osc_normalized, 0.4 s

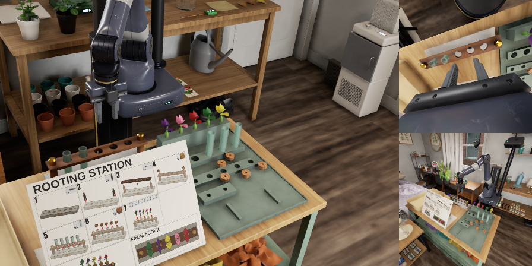R 405 -261 210, -1 -1 -100, -1 100 -1, 39. Base. Camera 1536 -715 1019, -67 47 -58, 53 85 8

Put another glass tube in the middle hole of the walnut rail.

[0.021, 0.583, -0.050, 0.000, 0.000, 0.000, 0.29, 0.000, 0.000, 0.000]
